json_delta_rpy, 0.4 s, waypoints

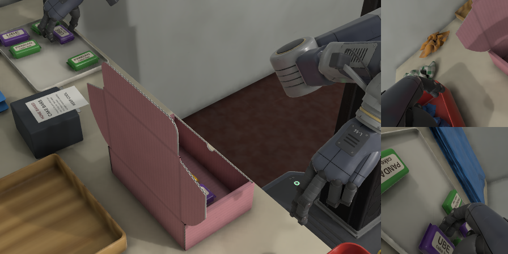R 464 -630 23, 3 -34 -94, 100 3 2, 45, tips 15 17 124, 24 77 125, 6 78 125, -10 40 66, -22 39 60. L 460 280 183, 0 0 -100, -100 0 0, 96, tips 15 12 123, 23 -106 124, 6 -106 125, -10 -40 66, -22 -39 60. Base. Camera 979 612 846, -45 -59 -67, -79 61 0

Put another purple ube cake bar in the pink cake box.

{"right": {"position": {"x": -0.7, "y": -0.3, "z": -0.9}, "rotation": {"roll": 0.1, "pitch": 0.0, "yaw": 0.0}, "grip": 0.38, "thumb": {"thumb_x": 0.8, "thumb_y": 3.7, "thumb_z": 0.0}, "index": {"index_x": 0.0, "index_y": -4.0, "index_z": 0.0}, "middle": {"middle_x": 0.0, "middle_y": -4.5, "middle_z": 0.0}, "ring": {"ring_x": -0.2, "ring_y": 0.0, "ring_z": -0.1}, "little": {"little_x": 0.8, "little_y": -0.2, "little_z": 0.0}}, "left": {"position": {"x": 0.1, "y": -0.4, "z": 0.0}, "thumb": {"thumb_x": 0.0, "thumb_y": -0.3, "thumb_z": 0.1}, "index": {"index_x": -0.6, "index_y": -0.1, "index_z": 0.0}, "middle": {"middle_x": -0.4, "middle_y": 0.0, "middle_z": 0.0}, "ring": {"ring_x": 0.0, "ring_y": 0.0, "ring_z": -0.2}, "little": {"little_x": 0.2, "little_y": -0.1, "little_z": 0.3}}, "base": {"forward": 0.3, "left": -0.1, "turn_left": 0.0}}
